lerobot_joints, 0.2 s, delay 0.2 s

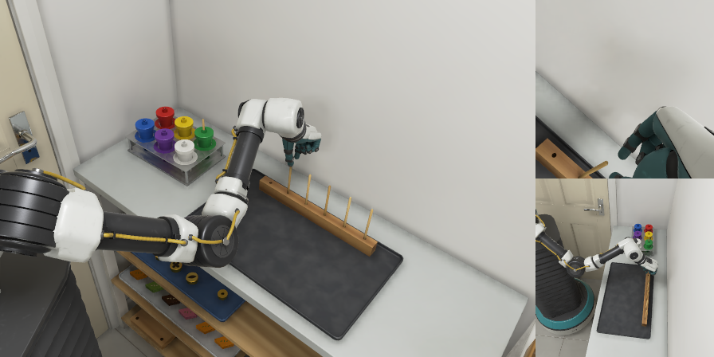R joints 32 38 80 25 -78 15, 550 -530 1017, 0 0 -100, 92 -40 0, 7, tips 15 31 124, 15 63 126, 6 43 74, -10 40 66, -21 39 60. Torso joints 416. Base. Camera -409 -551 1815, 74 6 -67, 13 -99 5
{"j1.pos": 32.4, "j2.pos": 38.4, "j3.pos": 79.8, "j4.pos": 25.1, "j5.pos": -78.0, "j6.pos": 15.5, "grip.pos": 7, "thumb_x.pos": 15.1, "thumb_y.pos": 31.1, "thumb_z.pos": 124.4, "index_x.pos": 15.4, "index_y.pos": 63.0, "index_z.pos": 125.6, "middle_x.pos": 6.5, "middle_y.pos": 43.0, "middle_z.pos": 73.6, "ring_x.pos": -10.0, "ring_y.pos": 40.0, "ring_z.pos": 66.0, "little_x.pos": -21.2, "little_y.pos": 38.8, "little_z.pos": 59.6, "t1.pos": 416.0, "forward.pos": 0.0, "left.pos": 0.0, "turn_left.pos": 0.0}

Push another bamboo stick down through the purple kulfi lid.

{"j1.pos": 32.0, "j2.pos": 35.7, "j3.pos": 76.7, "j4.pos": 22.6, "j5.pos": -74.6, "j6.pos": 14.8, "grip.pos": 0, "thumb_x.pos": 15.2, "thumb_y.pos": 36.2, "thumb_z.pos": 123.9, "index_x.pos": 15.4, "index_y.pos": 57.5, "index_z.pos": 125.1, "middle_x.pos": 6.4, "middle_y.pos": 43.0, "middle_z.pos": 73.8, "ring_x.pos": -10.0, "ring_y.pos": 40.0, "ring_z.pos": 65.6, "little_x.pos": -20.9, "little_y.pos": 38.7, "little_z.pos": 59.5, "t1.pos": 416.0, "forward.pos": 0.0, "left.pos": 0.0, "turn_left.pos": 0.0}
